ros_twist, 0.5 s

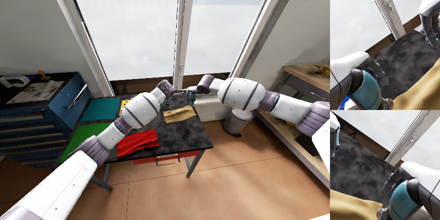R 814 -321 865, 0 0 -100, 100 -2 0, 36, tips 22 30 153, 30 86 155, 6 86 154. L 803 -127 861, -1 0 -100, -100 3 1, 36, tips 22 -30 153, 30 -86 155, 6 -86 154. Base. Head -10 45. Camera 204 -14 1426, 70 -12 -71, -17 -99 0

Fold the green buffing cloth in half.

right_twist: {linear: {x: 0.001, y: 0.000, z: 0.044}, angular: {x: 0.00, y: 0.00, z: 0.00}}
right_gripper: {position: 0.036}
right_thumb: {thumb_x: 0.000, thumb_y: 0.000, thumb_z: 0.000}
right_index: {index_x: 0.000, index_y: 0.000, index_z: 0.000}
right_middle: {middle_x: 0.000, middle_y: 0.000, middle_z: 0.000}
left_twist: {linear: {x: 0.006, y: 0.000, z: 0.043}, angular: {x: 0.00, y: 0.00, z: 0.00}}
left_gripper: {position: 0.036}
left_thumb: {thumb_x: 0.000, thumb_y: 0.000, thumb_z: 0.000}
left_index: {index_x: 0.000, index_y: 0.000, index_z: 0.000}
left_middle: {middle_x: 0.000, middle_y: 0.000, middle_z: 0.000}
cmd_vel: {linear: {x: 0.000, y: 0.000}, angular: {z: 0.000}}
head: {pan: 0.00, tilt: 0.00}
